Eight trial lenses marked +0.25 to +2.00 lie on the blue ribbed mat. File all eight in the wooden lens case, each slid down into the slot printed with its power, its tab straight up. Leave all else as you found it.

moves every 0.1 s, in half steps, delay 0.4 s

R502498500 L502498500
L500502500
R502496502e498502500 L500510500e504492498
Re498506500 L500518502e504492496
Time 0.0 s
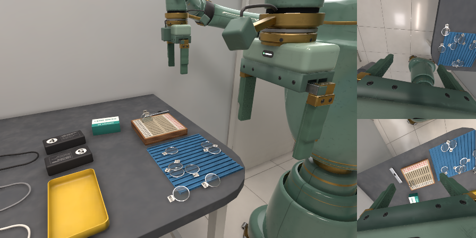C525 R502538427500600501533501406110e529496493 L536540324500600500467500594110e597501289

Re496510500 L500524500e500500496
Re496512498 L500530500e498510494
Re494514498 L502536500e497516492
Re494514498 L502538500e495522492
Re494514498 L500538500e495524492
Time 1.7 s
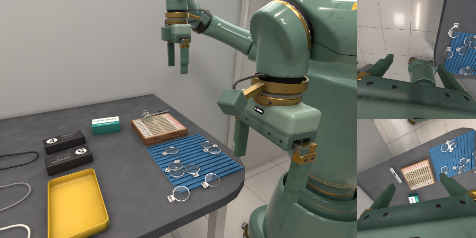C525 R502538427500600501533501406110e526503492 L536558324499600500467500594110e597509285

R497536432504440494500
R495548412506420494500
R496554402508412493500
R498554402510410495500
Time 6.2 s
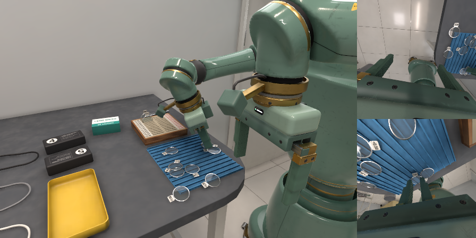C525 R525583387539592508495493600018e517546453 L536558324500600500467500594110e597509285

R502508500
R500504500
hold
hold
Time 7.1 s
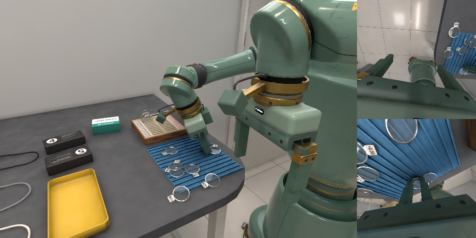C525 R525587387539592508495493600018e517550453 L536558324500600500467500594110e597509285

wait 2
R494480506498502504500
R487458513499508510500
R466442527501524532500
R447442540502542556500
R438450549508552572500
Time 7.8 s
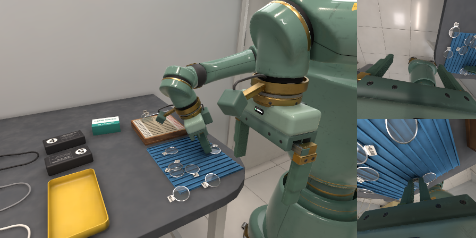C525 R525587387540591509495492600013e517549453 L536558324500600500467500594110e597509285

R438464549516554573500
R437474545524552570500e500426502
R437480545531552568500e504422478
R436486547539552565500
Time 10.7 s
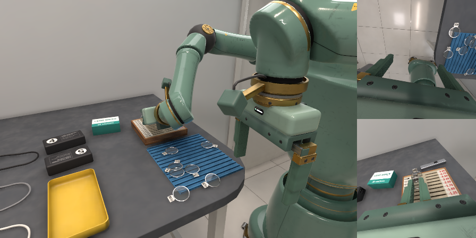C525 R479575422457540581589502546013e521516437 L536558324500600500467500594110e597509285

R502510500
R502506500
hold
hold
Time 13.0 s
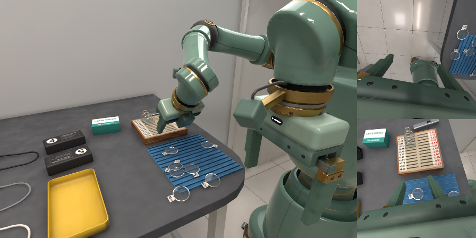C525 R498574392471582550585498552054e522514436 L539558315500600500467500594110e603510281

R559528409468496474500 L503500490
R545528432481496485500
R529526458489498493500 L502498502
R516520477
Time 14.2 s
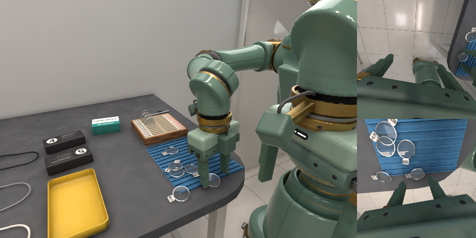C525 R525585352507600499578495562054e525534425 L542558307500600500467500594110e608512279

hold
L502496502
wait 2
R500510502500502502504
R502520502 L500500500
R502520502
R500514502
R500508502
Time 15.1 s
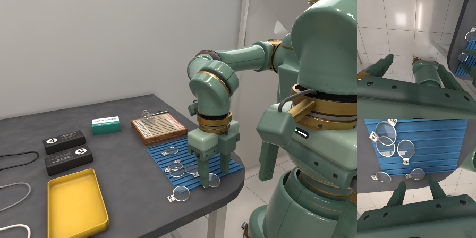C525 R524585352507600499578495562055e525534425 L542558308500600500467500594110e608512279

R500504502
hold
hold
R500500500498500500488
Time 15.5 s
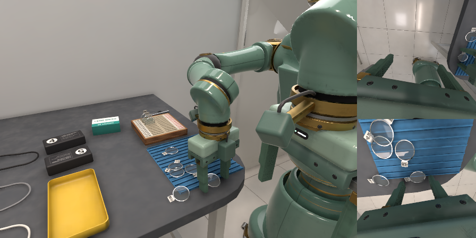C525 R525589353507600499579495561058e525537426 L542558307500600500467500594110e608512279

hold
hold
hold
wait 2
R502502500
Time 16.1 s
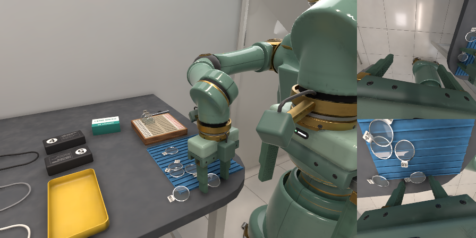C525 R525589353507600499579496561058e525537426 L542558308500600500467500594110e608512279

R502502500500500500496
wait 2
R503486510498506500500
R506472522494516498500
R511466539483538493500
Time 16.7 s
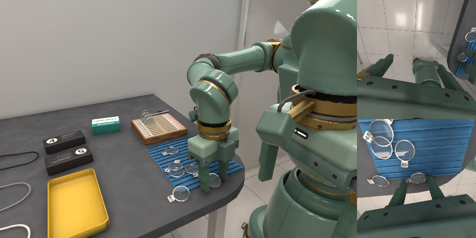C525 R525589353507600499579495561049e525537426 L542558308500600500467500594110e608512279

R514472553475558490500
R515482565471568492500
R515492565471566494500
R515502557476554496500
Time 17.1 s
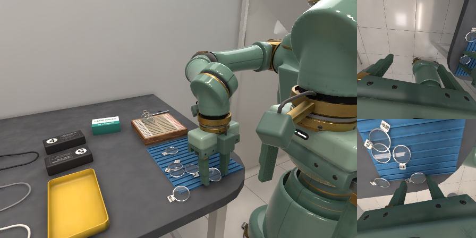C525 R525585355507600495584497554049e523536429 L542558307500600500467500594110e608512279

R514510549482542499500
R511516533490524501500
R505516518
R502512506
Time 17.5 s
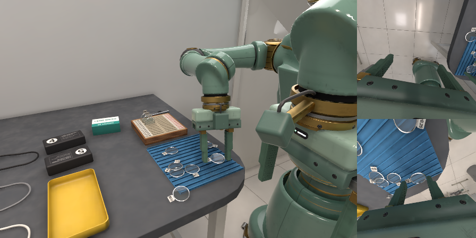C525 R528583368503596472599500511049e516536453 L542558308500600500467500594110e608512279

hold
hold
hold
R502504502
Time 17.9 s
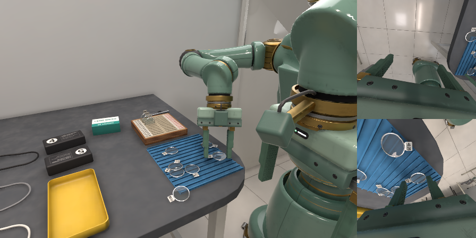C525 R529586374498594465600500496049e515538464 L542558307500600500467500594110e608512279

R502510504
hold
R500504500
hold
R502500500
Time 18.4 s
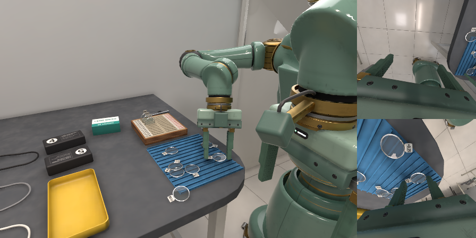C525 R530587374498594466600500496049e515539464 L542558308500600500467500594110e608512279

hold
hold
R502498500500500500510
R500498500500500500505
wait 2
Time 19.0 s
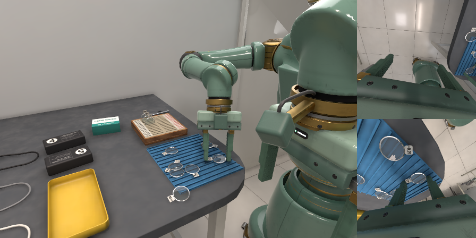C525 R530588374498594466600500496049e515540465 L542558308500600500467500594110e608512279

R502500502
hold
hold
hold
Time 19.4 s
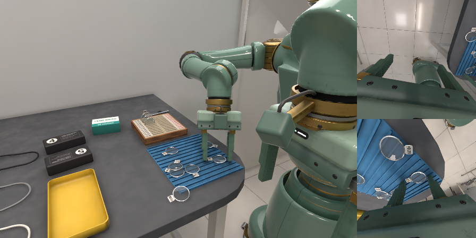C525 R530588374498594466600500496054e515540465 L542558307500600500467500594110e608512279

R500480502500490500500
R500462506498476500500
R500454506496450500500
R498460506494426498500
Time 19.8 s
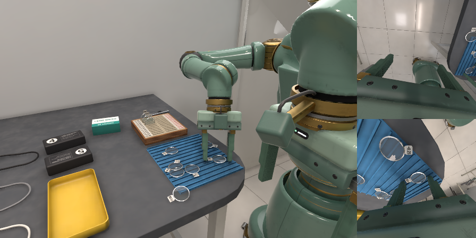C525 R530588375498594466600500496054e515540465 L542558307500600500467500594110e608512279

R496472506494416496500e502522498
R496482506494414496500
R496490504494412496500
R496496504494412496500
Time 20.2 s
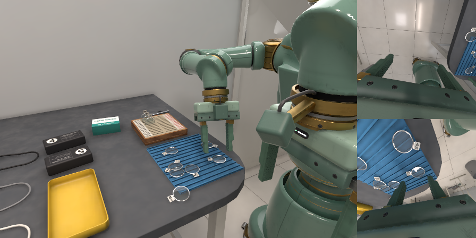C525 R530581375508593465597500522054e515538466 L542558308500600500467500594110e608512279

R496502504496412494500
R494506504498416494500
R492512503498428496500
R492520503500444496500
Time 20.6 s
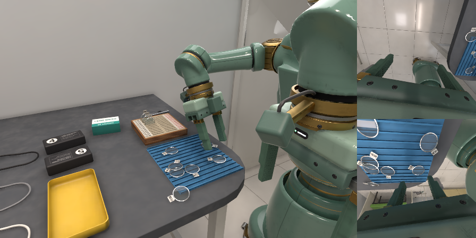C525 R528577377532591473565500576054e515542464 L542558308500600500467500594110e608512279

R496522502500468498500
R498520502500488500500
R500514502
R500506500
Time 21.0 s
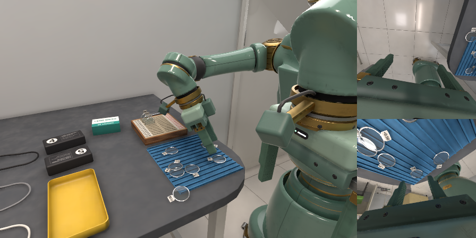C525 R527579377546589494514500599054e516543452 L542558307500600500467500594110e608512279

hold
hold
hold
R502510498500492500468
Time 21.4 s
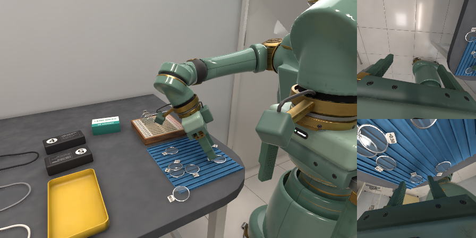C525 R526583377547588498504500600054e517545449 L542558308500600500467500594110e608512279

R502520496502486500500
R502522496502490500500
R502516500
R502508502 L502498502
hold
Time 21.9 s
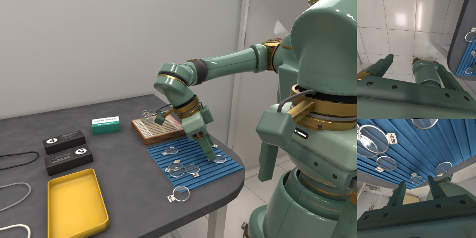C525 R526584377547588499502500600042e517545448 L542558308500600500467500594110e608512279

R500502500
hold
hold
R500502500500500500489
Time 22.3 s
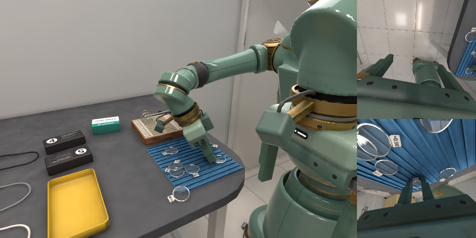C525 R526587377547588502497499600022e518547446 L542558308500600500467500594110e608512279

hold
R502500500
hold
R502500500500500500497
hold
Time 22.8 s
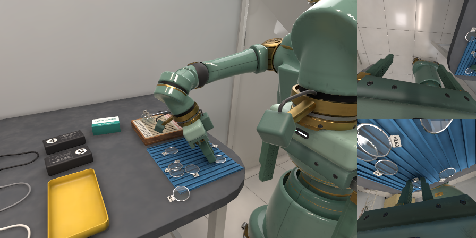C525 R526588377547588502497499600013e518547446 L542558308500600500467500594110e608512279

hold
R496478506500502504500
R487458515501508510500
R465442535503524534500
R446442554507542560500
R437450561512550571500
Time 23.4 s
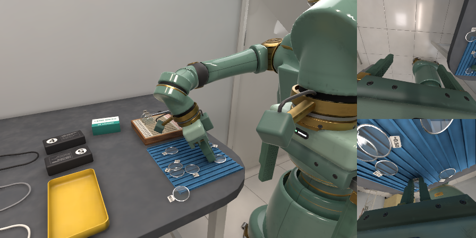C525 R526587377547588502497499600013e518547446 L542558308500600500467500594110e608512279

R436464559520554573500e497428540
R434476559528554572500
R433480561536554571500
R431484564543554567500
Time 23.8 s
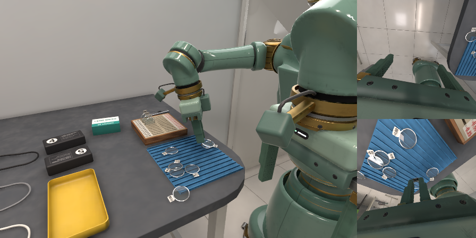C525 R518576385518598498520499598013e515537456 L542558308500600500467500594110e608512279

R431488564551556560500
R425494570559556556500
R423496572560552549500
R431498566549542538500
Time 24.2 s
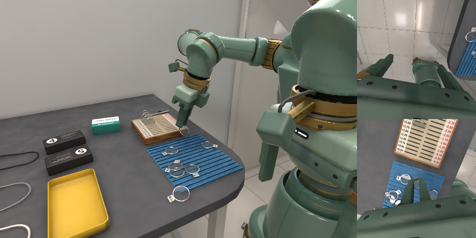C525 R503572398469593521556500583013e516521460 L542558308500600500467500594110e608512279

R444502555536530525500
R463508539521516512500
R480512522
R493510509502500502500
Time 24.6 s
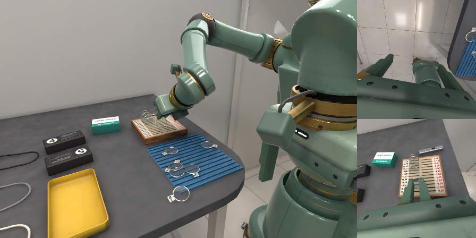C525 R487571412456559567584500555013e521509443 L542558307500600500467500594110e608512279

hold
R502502500
hold
hold
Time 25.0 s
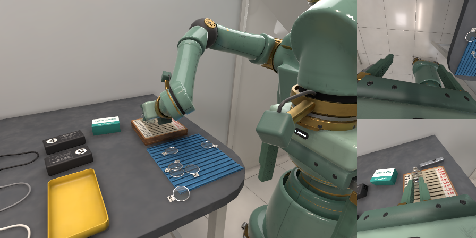C525 R480573419459547578589501546013e522512437 L542558308500600500467500594110e608512279

hold
R500500502504500502500
R498502504508500505500
R500506502
R500508502504500502500
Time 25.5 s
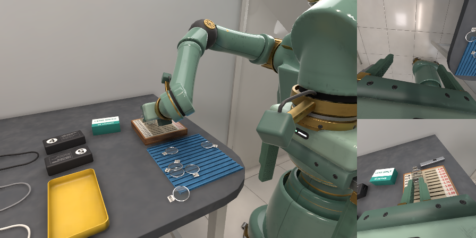C525 R480573419459546578589501546013e522513437 L542558307500600500467500594110e608512279

hold
hold
R502500500
hold
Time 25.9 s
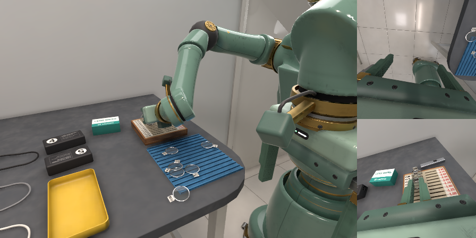C525 R480574420458542580589501546013e522514436 L542558307500600500467500594110e608512279

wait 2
R500504500
R500512500
R502514502
R502512502e494516504
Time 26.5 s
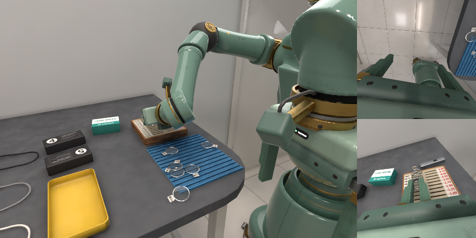C525 R480575420458542580589501546013e522515435 L542558308500600500467500594110e608512279

Re496510504
hold
hold
hold
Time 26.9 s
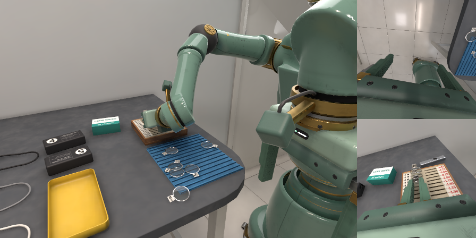C525 R480577420458542581589501546013e522516435 L542558307500600500467500594110e608512279

R500500500500500500509
hold
hold
hold
hold
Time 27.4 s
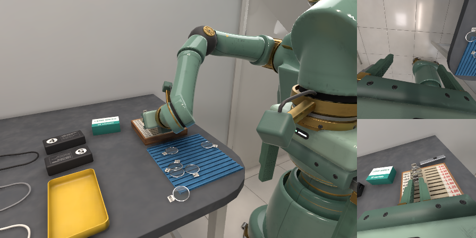C525 R480578420458541581589501546013e522517435 L542558307500600500467500594110e608512279

hold
R507486483496492498500
R515476461492480495500
R522474424483456485500
R528480393474434478500
R531490381472422472500e476538548
